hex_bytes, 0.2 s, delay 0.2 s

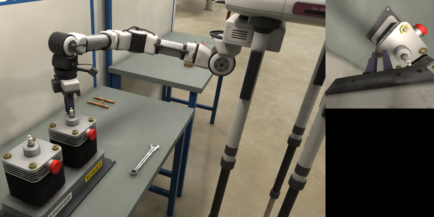R -275 470 806, 1 100 0, 54 0 -84, 16. Base. Camera 695, 4 48 88, 100 -8 0

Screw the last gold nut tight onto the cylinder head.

80080480E815801D9CFFF800800800
